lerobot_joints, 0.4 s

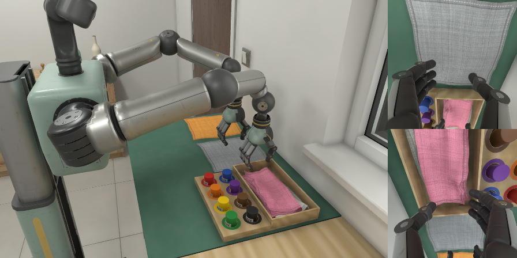R joints 105 3 -119 61 -72 27 -32, 642 -50 99, 0 0 -100, -100 0 0, 65, tips 0 -42 145, 23 40 146, 0 40 147, -23 40 147. L joints 107 19 -118 78 -71 20 -32, 620 139 97, 1 0 -100, 100 -1 1, 65, tips 0 42 145, 23 -40 147, 0 -40 147, -23 -40 147. Torso joints 677. Base. Camera 175 -890 721, 23 86 -46, 96 -27 -2
{"right_j1.pos": 105.1, "right_j2.pos": 2.7, "right_j3.pos": -119.1, "right_j4.pos": 60.8, "right_j5.pos": -72.0, "right_j6.pos": 26.7, "right_j7.pos": -31.5, "right_grip.pos": 51, "right_thumb_x.pos": 0.0, "right_thumb_y.pos": -42.1, "right_thumb_z.pos": 144.7, "right_index_x.pos": 23.0, "right_index_y.pos": 40.4, "right_index_z.pos": 146.4, "right_middle_x.pos": 0.0, "right_middle_y.pos": 40.4, "right_middle_z.pos": 146.8, "right_ring_x.pos": -23.0, "right_ring_y.pos": 40.3, "right_ring_z.pos": 146.7, "left_j1.pos": 107.5, "left_j2.pos": 18.7, "left_j3.pos": -118.3, "left_j4.pos": 77.8, "left_j5.pos": -70.6, "left_j6.pos": 20.1, "left_j7.pos": -31.8, "left_grip.pos": 51, "left_thumb_x.pos": 0.0, "left_thumb_y.pos": 42.0, "left_thumb_z.pos": 145.1, "left_index_x.pos": 23.0, "left_index_y.pos": -40.5, "left_index_z.pos": 146.8, "left_middle_x.pos": 0.0, "left_middle_y.pos": -40.4, "left_middle_z.pos": 146.7, "left_ring_x.pos": -23.0, "left_ring_y.pos": -40.5, "left_ring_z.pos": 146.6, "t1.pos": 676.5, "forward.pos": 0.0, "left.pos": 0.0, "turn_left.pos": 0.0}

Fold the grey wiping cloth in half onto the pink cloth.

{"right_j1.pos": 102.3, "right_j2.pos": -9.2, "right_j3.pos": -120.6, "right_j4.pos": 48.5, "right_j5.pos": -72.7, "right_j6.pos": 30.6, "right_j7.pos": -31.0, "right_grip.pos": 59, "right_thumb_x.pos": 0.0, "right_thumb_y.pos": -47.2, "right_thumb_z.pos": 144.7, "right_index_x.pos": 23.0, "right_index_y.pos": 45.4, "right_index_z.pos": 146.4, "right_middle_x.pos": 0.0, "right_middle_y.pos": 45.4, "right_middle_z.pos": 146.8, "right_ring_x.pos": -23.0, "right_ring_y.pos": 45.3, "right_ring_z.pos": 146.7, "left_j1.pos": 107.6, "left_j2.pos": 25.1, "left_j3.pos": -121.7, "left_j4.pos": 76.7, "left_j5.pos": -70.1, "left_j6.pos": 20.7, "left_j7.pos": -39.8, "left_grip.pos": 59, "left_thumb_x.pos": 0.0, "left_thumb_y.pos": 47.0, "left_thumb_z.pos": 145.1, "left_index_x.pos": 23.0, "left_index_y.pos": -45.5, "left_index_z.pos": 146.8, "left_middle_x.pos": 0.0, "left_middle_y.pos": -45.4, "left_middle_z.pos": 146.7, "left_ring_x.pos": -23.0, "left_ring_y.pos": -45.5, "left_ring_z.pos": 146.6, "t1.pos": 676.0, "forward.pos": 0.0, "left.pos": 0.2, "turn_left.pos": 0.0}
